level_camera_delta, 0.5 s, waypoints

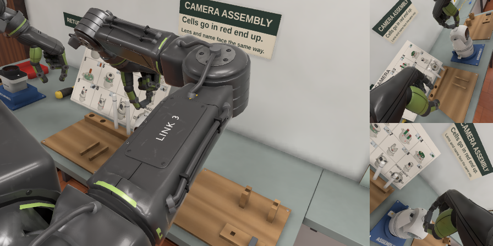R -78 374 651, 18 98 -12, 55 0 84, 14, tips 16 27 124, 16 67 125, 6 45 62, -10 43 56, -22 42 51. L -337 372 748, -1 100 0, -93 0 -37, 15, tips 15 -26 124, 15 -68 126, 6 -43 74, -10 -40 66, -21 -39 60. Base. Camera 608, 4 55 83, 100 -7 0

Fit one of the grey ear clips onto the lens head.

R487541511501500500486t501512497i501489497m500499501r500500500l500500500 L501500500500500500501t500500500i500500500m500500500r500500500l500500500 B500500500
